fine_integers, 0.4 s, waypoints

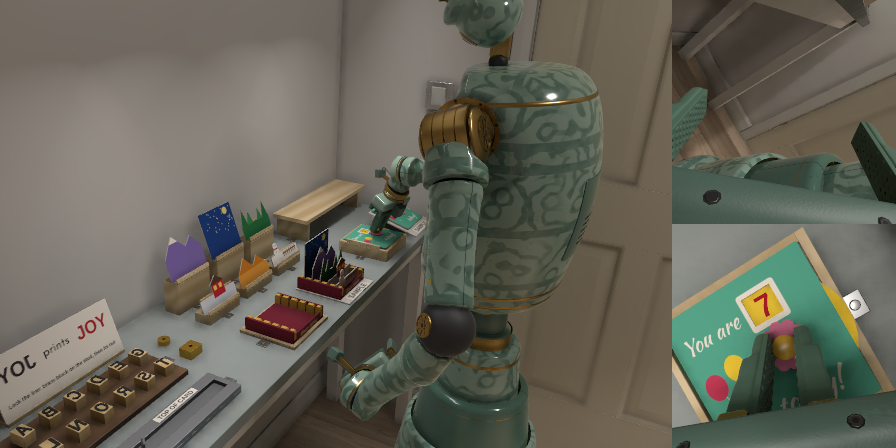R 392 -276 858, 40 -12 -91, -30 -96 0, 16. L 212 145 720, 33 -91 -25, -65 -41 64, 110. Base. Camera -226 1226 1508, 42 -83 -37, -89 -46 4
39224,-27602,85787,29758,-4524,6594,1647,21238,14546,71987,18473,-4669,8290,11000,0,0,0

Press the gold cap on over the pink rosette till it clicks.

39243,-27606,85752,29772,-4524,6607,3047,21254,14545,71972,18473,-4669,8290,11000,-7,-22,-3
